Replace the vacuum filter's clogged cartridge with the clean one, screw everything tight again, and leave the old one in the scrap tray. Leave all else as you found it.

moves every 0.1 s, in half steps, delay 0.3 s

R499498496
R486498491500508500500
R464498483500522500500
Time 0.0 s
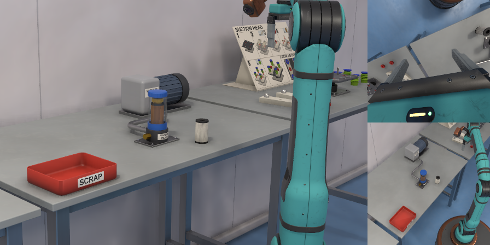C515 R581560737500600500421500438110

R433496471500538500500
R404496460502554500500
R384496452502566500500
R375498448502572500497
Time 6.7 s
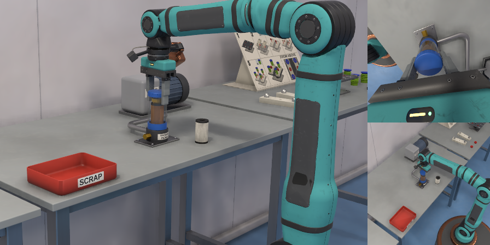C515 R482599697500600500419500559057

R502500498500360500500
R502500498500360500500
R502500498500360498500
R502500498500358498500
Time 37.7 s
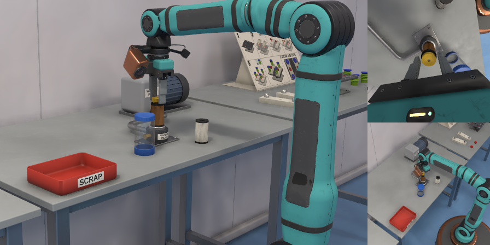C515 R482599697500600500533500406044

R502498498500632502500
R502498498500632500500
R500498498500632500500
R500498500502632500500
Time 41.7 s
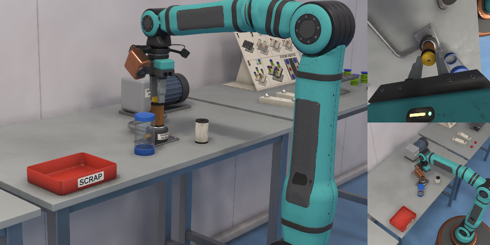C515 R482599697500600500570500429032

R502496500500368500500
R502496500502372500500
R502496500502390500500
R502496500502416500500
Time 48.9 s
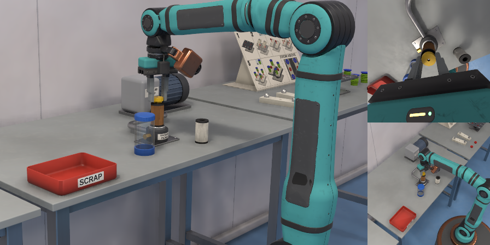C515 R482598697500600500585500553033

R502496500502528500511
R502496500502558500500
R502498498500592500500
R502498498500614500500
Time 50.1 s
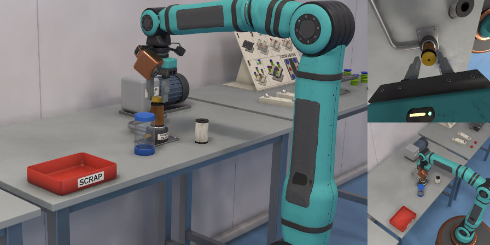C515 R482598697500600500566500425044

R502498498500632500500
R502498500500632500500
R502498500502632502500
R502496500502632502500
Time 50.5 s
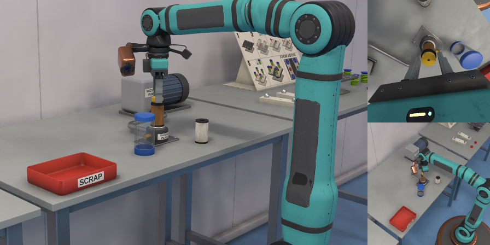C515 R482598697501600500495500400044

R502498498502632502500
R500498498500632500500
R500498498500632500500
R500498500500632500500
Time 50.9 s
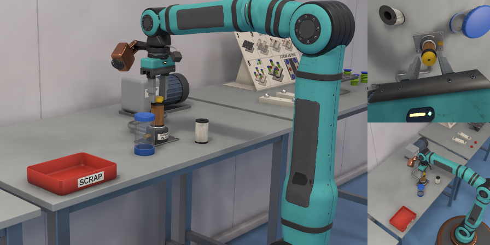C515 R483598697500600500427500432044

R502498498502632500500
R502498498502632500500
R502498498502632500500
R502498500500632500500
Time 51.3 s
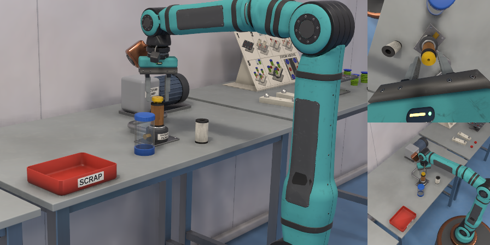C515 R482598697500600500400500502044

R502498500500632500500
R502498500500628500500
R502498498500610500500
R502498498500584500500
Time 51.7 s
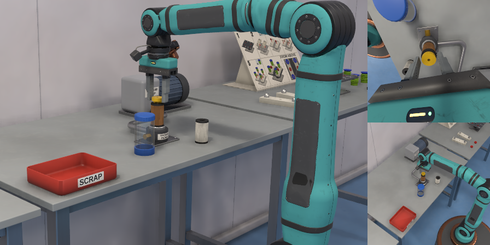C515 R483598697500600500430500572044

R502498498500550500500
R500498500500518500481
R500498500500478498500
R502498500500444498500
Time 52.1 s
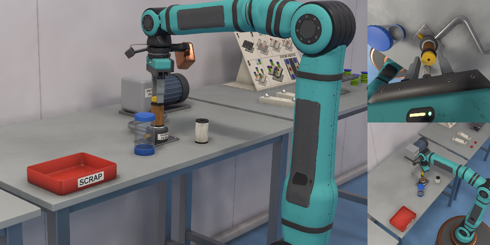C515 R483598697500600500477500597044

R502498498500410500500
R502496498500386500500
R502496498500374500492
R502496498500368500500
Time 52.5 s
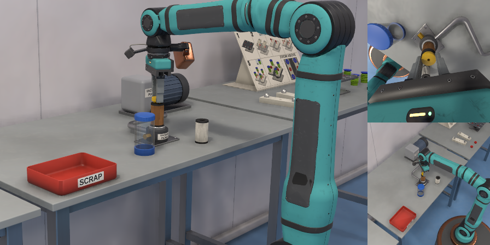C515 R482598697500600500455500589033

R502496498500368500500
R502496498500368500500
R502496498500368500500
R502496498500368500500
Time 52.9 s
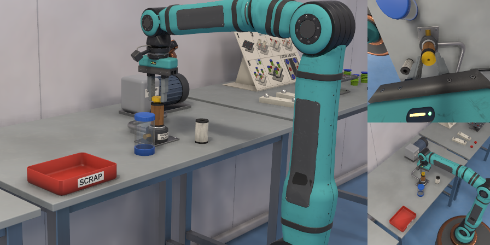C515 R482598697500600501406500535032

R502496498500368498500
R502496498500368498500
R502496498500368498500
R502496498500368500500
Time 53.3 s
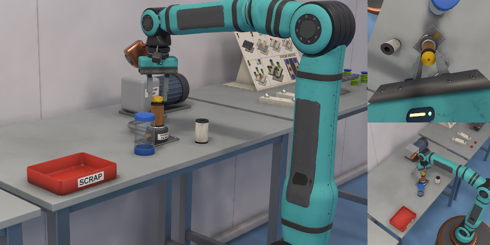C515 R482598697500600501409500459032

R502496498500368500500
R502496498500368500500
R504496499500368498500
R504496499500368498500
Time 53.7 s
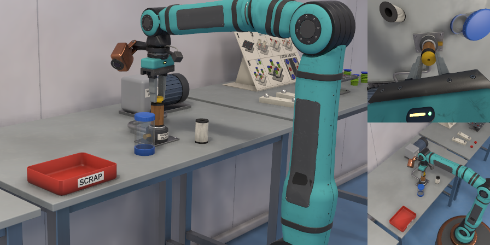C515 R482598697500600501463501407032

R504496499500366498500
R502496500500366498500
R502496500500368498500
R502496500500368498500
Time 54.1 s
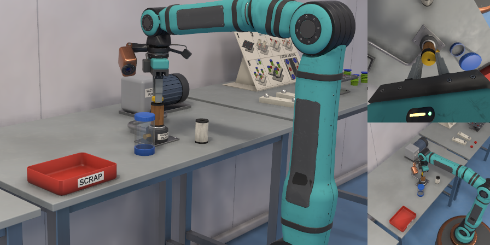C515 R482598697500600501538501408032

R502496500500368498500
R502496500500368498500
R502496500500368498500
R502496500500372498500
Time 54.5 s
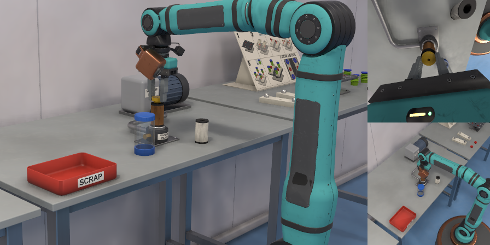C515 R482598697500600500592500461032

R502496500500390500500
R502496500502416500500
R502496500502450500500
hold
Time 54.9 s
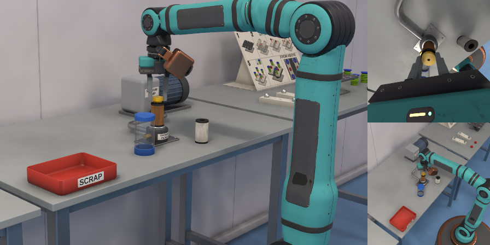C515 R482598697500600499594500533032

hold
hold
hold
R502496500502528500512
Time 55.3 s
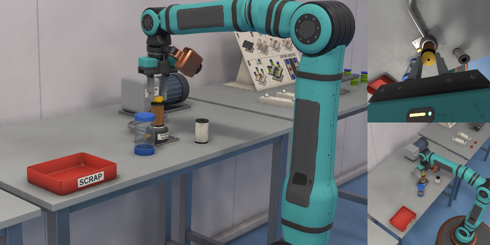C515 R482598697500600500585500553032

R502496500502558500500
R502496500500592500500
R502496500500614500500
R502496500500626500500
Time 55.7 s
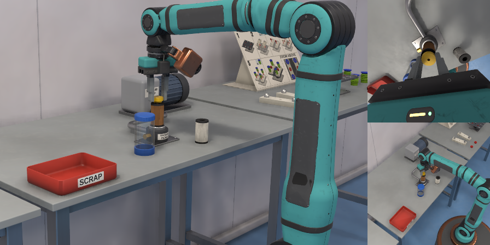C515 R482598697500600500591500541032

R502496500500632500500
R502498498500632500500
R502498498500632500500
R502498498500632500500
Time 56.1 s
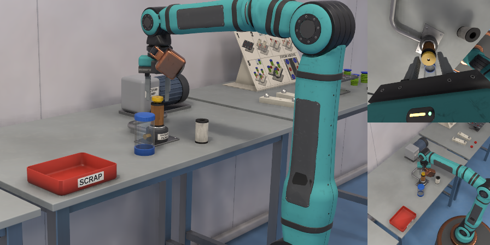C515 R482598697500600500596500474044

R502498500500632500500
R502498500500632502500
R502498500500632502500
R502498498502632502500
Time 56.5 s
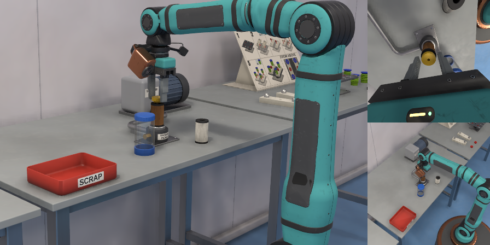C515 R482598697501600500551500414044

R502498498502632500500
R502498498500632500500
R502498500500632500500
R502498500500632502500
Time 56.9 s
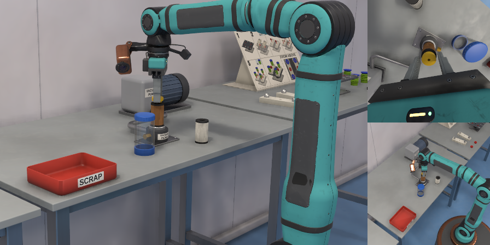C515 R482598697500600500476500403044

R502498498502632500500
R502498498502632500500
R500498498502632500500
R500498500502632500500
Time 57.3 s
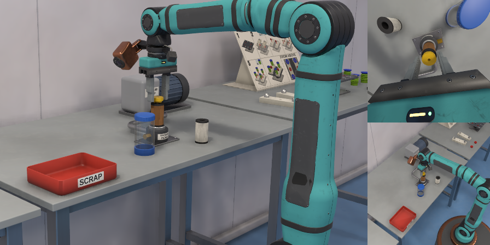C515 R483598697500600500415500447044

R502498498500632500500
R502498498500632500500
R502498498500632500500
R502498500502632500500
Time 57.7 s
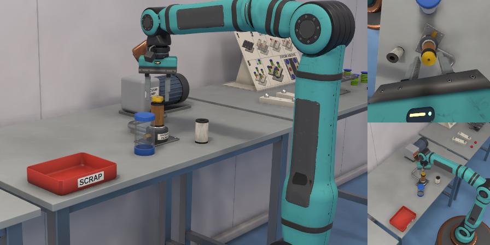C515 R482598697500600500402500522044

R502498500500628500500
R502498500500608500500
R500498500500584500500
R500498498500550498500
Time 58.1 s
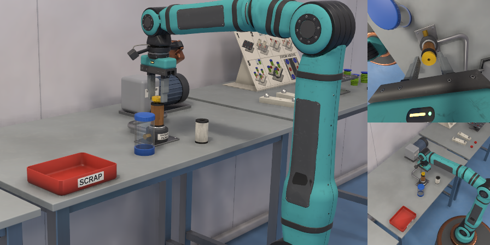C515 R483598697500600500445500583044

R500498498500520498481
R502496498500480500500
R502496500500444500500
R502496500500408500500
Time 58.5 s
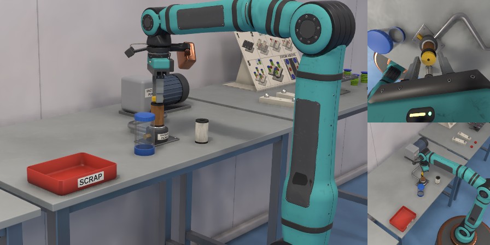C515 R482598697500600500479500598034

R502496500500386500500
R502496500500374500492
R502494500500370500500
R502494500500368500500
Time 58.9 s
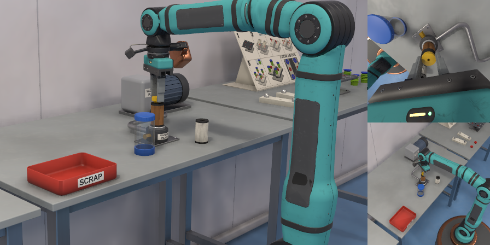C515 R482598697500600500440500580032

R502494500500368500500
R502494500500368500500
R502494498500368500500
R502494498500368500500
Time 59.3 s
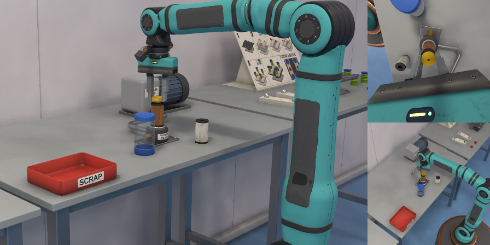C515 R482598697500600500401500516032

R502492498498366500500
R502492500498366500500
R502492500498368500500
R502492500500368500500
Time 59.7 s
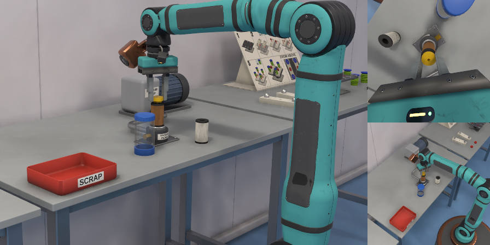C515 R482598697500600501418501443032

R502492500500368500500
R502492500500368500500
R502492500500368500500
R502492500500368500500
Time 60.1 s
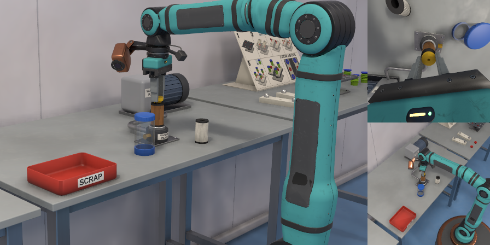C515 R482598697500600500482500402032

R502492500500368498500
R502492500500368498500
R502492500500368498500
R502492500500368500500
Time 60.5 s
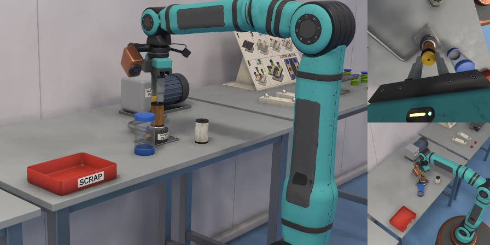C515 R482598697500600500555501417032

R502492500500368500500
R502492500500366500500
R502492500502370498500
R502492500502390500500
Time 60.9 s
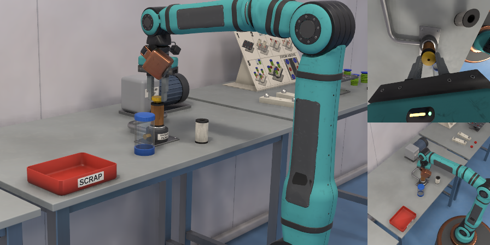C515 R482598697500600500598500479032

R502492500502418500500
R502492500500452500500
R502492498500476500500
hold
